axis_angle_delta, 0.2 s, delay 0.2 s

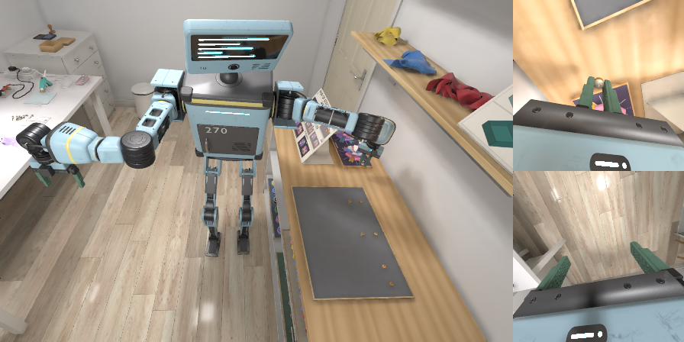R 376 -580 228, 0 0 -100, 0 100 0, 110. L 27 707 103, 0 -1 -100, -51 -86 1, 17. Base. Camera 1035 61 969, -72 6 -69, 1 100 8

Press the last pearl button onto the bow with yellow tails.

right position: 0.0 0.0 -0.1; rotation: -0.59 0.81 -0.07 0.1
left position: -9.8 1.4 0.0; rotation: 0.70 0.71 0.03 0.2; gripper: 0.0
